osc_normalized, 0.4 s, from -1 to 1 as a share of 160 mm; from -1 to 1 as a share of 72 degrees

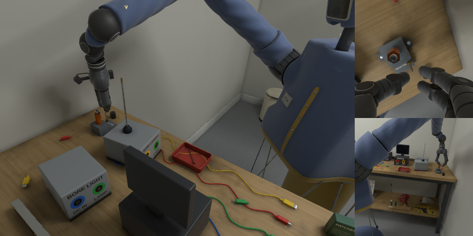R 891 -132 102, 1 -20 -98, 28 -94 19, 14, tips 0 -19 176, 15 18 178, -15 17 178. Base. Camera 715 666 552, -13 -83 -55, -99 13 3

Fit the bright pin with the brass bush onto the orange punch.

[0.001, -0.004, -0.168, 0.000, 0.000, 0.000, 0.87, 0.000, 0.001, -0.003, 0.000, -0.006, -0.002, 0.000, -0.003, -0.002, 0.000, 0.000, 0.000]
